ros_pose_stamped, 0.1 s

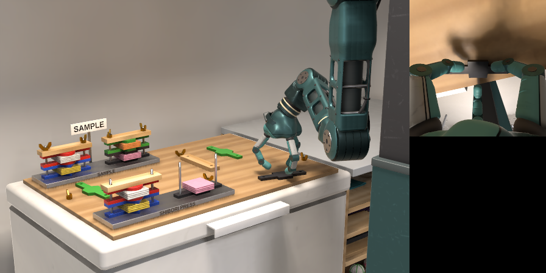R 339 -93 35, 0 0 -100, -79 -61 0, 55, tips 0 -36 141, 31 18 142, -31 18 142. Base. Camera -779 1239 618, 70 -66 -27, -69 -73 -1
pose: {position: {x: 0.3391, y: -0.0929, z: 0.0354}, orientation: {x: 0.898, y: -0.439, z: 0.000, w: 0.002}}
gripper: {position: 0.0553}
thumb: {thumb_x: 0.0000, thumb_y: -0.0360, thumb_z: 0.1414}
index: {index_x: 0.0312, index_y: 0.0180, index_z: 0.1416}
middle: {middle_x: -0.0309, middle_y: 0.0179, middle_z: 0.1416}
base: {forward: 0.0000, left: 0.0000, turn_left: 0.000}

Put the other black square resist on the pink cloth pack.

pose: {position: {x: 0.3390, y: -0.0932, z: 0.0292}, orientation: {x: 0.898, y: -0.440, z: 0.000, w: 0.002}}
gripper: {position: 0.0554}
thumb: {thumb_x: 0.0000, thumb_y: -0.0356, thumb_z: 0.1419}
index: {index_x: 0.0308, index_y: 0.0176, index_z: 0.1416}
middle: {middle_x: -0.0310, middle_y: 0.0179, middle_z: 0.1419}
base: {forward: -0.0001, left: 0.0000, turn_left: 0.000}
